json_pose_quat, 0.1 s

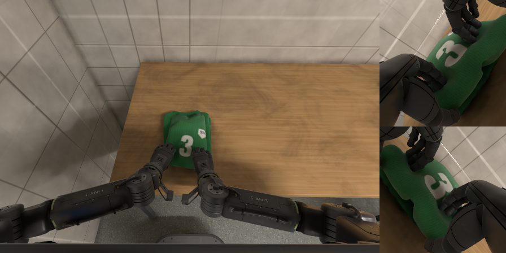R 396 -29 853, 40 0 -92, 89 23 39, 46, tips 13 11 104, 18 70 105, 3 70 105, -11 68 102, -23 71 92. L 411 78 856, 40 0 -92, -84 41 -36, 41, tips 13 -15 104, 17 -67 105, 3 -69 105, -11 -67 102, -23 -69 92. Base. Head 0 55. Camera 124 0 1474, 57 0 -82, 0 -100 0
{"right": {"position": [0.396, -0.029, 0.853], "rotation": [0.159, 0.609, 0.766, 0.126], "gripper": 0.046, "thumb": [0.013, 0.011, 0.104], "index": [0.018, 0.070, 0.105], "middle": [0.003, 0.070, 0.105], "ring": [-0.011, 0.068, 0.102], "little": [-0.023, 0.071, 0.092]}, "left": {"position": [0.411, 0.078, 0.856], "rotation": [0.169, -0.532, 0.822, -0.110], "gripper": 0.041, "thumb": [0.013, -0.015, 0.104], "index": [0.017, -0.067, 0.105], "middle": [0.003, -0.069, 0.105], "ring": [-0.011, -0.067, 0.102], "little": [-0.023, -0.069, 0.092]}, "base": [0.000, 0.000, 0.000], "head": [0.001, 0.960]}

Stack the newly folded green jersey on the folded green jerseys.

{"right": {"position": [0.399, -0.029, 0.853], "rotation": [0.162, 0.609, 0.766, 0.128], "gripper": 0.037, "thumb": [0.013, 0.012, 0.104], "index": [0.018, 0.069, 0.105], "middle": [0.003, 0.069, 0.105], "ring": [-0.011, 0.066, 0.102], "little": [-0.023, 0.068, 0.092]}, "left": {"position": [0.413, 0.078, 0.855], "rotation": [0.171, -0.532, 0.822, -0.112], "gripper": 0.040, "thumb": [0.013, -0.012, 0.104], "index": [0.018, -0.066, 0.105], "middle": [0.003, -0.066, 0.105], "ring": [-0.011, -0.066, 0.102], "little": [-0.023, -0.069, 0.091]}}
